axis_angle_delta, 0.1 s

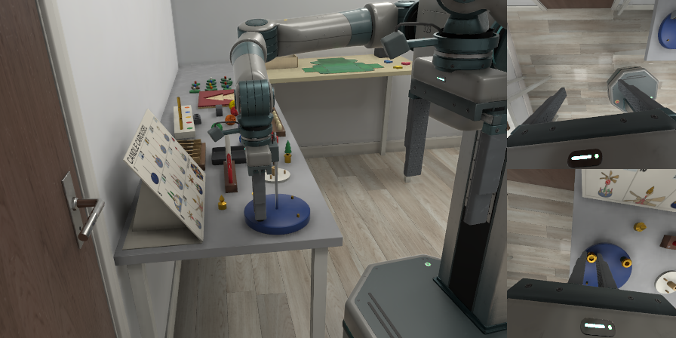R 586 76 49, -1 0 -100, -15 -99 0, 23. L 414 442 261, 0 0 -100, 0 -100 0, 128. Base. Camera 766 892 541, -18 -89 -42, -97 22 -4

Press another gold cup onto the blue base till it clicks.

right position: 0.0 0.0 -1.7; rotation: -0.61 0.79 0.13 0.1; gripper: 0.0
left position: 0.0 0.0 0.0; rotation: 0.77 -0.64 0.03 0.1
base: 0.0 0.0 0.0
